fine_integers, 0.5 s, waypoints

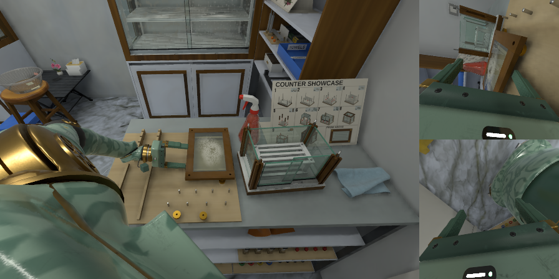R -9 -254 641, 1 0 -100, -32 95 -1, 110. L 365 465 940, 70 -69 -17, -12 13 -98, 110. Base. Camera 87 57 1517, 51 49 -71, 69 -72 0
-889,-25369,64109,-5109,30893,-71,11000,36467,46456,93974,-7963,19287,-16146,11000,0,0,0

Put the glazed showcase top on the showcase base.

-888,-25382,64100,-5115,30887,-71,10999,38782,44233,93559,-7980,19290,-16106,11000,-10,10,-3
